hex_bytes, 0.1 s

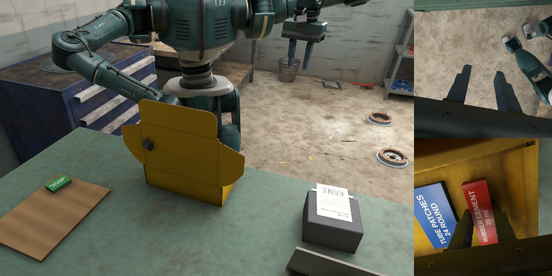R -110 564 697, 0 100 0, -92 0 39, 29. L 273 280 838, 0 100 0, -79 0 61, 35. Base. Camera 592, 0 55 84, 100 0 0

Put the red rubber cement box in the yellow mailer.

7FD800812800800800A15800800800800800800AD6800800800
